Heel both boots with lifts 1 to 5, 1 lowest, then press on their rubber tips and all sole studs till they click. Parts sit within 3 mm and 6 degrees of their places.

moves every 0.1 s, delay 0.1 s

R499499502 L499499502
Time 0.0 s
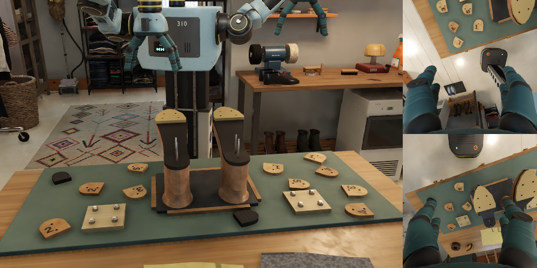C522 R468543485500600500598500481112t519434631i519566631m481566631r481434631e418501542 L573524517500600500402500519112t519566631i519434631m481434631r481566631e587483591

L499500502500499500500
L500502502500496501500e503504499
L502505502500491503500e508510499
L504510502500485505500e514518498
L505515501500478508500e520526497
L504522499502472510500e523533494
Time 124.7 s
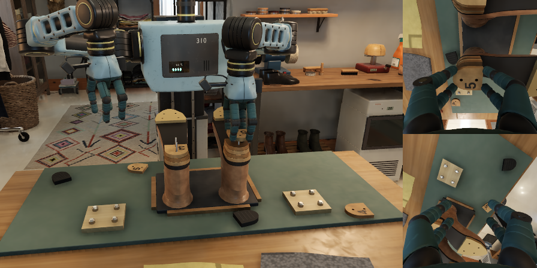C522 R444563451500600500444500583063t519461631i519539631m481540631r481461631e388526499 L522572442500600500489500599042t518529630i519471631m481469631r481529631e557528509

L516492506
L510498504
L505501502
L502502502
hold
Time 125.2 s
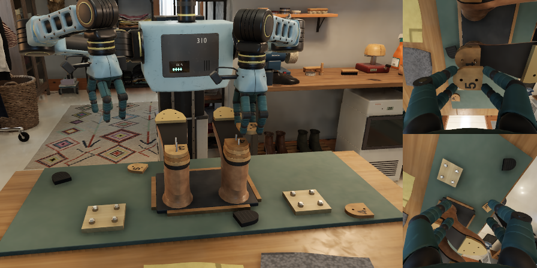C522 R445563451500600500444500583063t519461631i519539631m481540631r481461631e388526499 L527569443500600500489500599042t518529630i519471631m481469631r481529631e562527511

hold
hold
hold
hold
L494500501
L488501501
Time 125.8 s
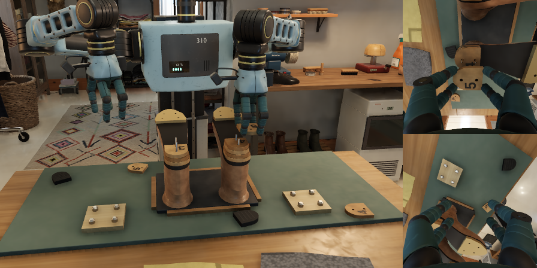C522 R444563451500600500444500583063t519461631i519539631m481540631r481461631e388526499 L527570443500600500489500599042t518529630i519471631m481469631r481529631e562527511

L483505501
L483509501
L488511501
L494511502
L499508502
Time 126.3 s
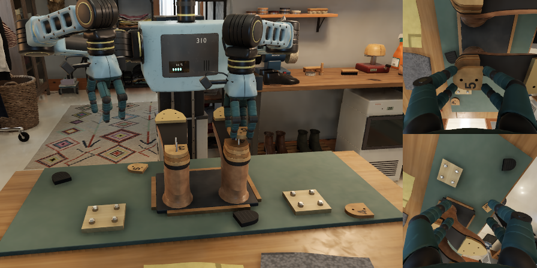C522 R444563451500600500444500583063t519461631i519539631m481540631r481461631e388526499 L521572443500600500489500599042t518529630i519471631m481469631r481529631e558528509

hold
hold
hold
hold
hold
hold
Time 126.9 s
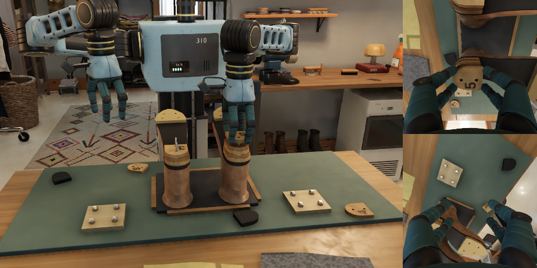C522 R444563451500600500444500583063t519461631i519539631m481540631r481461631e388526499 L521574442500600500489500599042t518529630i519471631m481469631r481529631e558529509

L502498502
hold
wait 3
L500503502
L500506502t500497500i500506499m500508498r500493499
L501507502t500499500i500502500m500503500r500498500
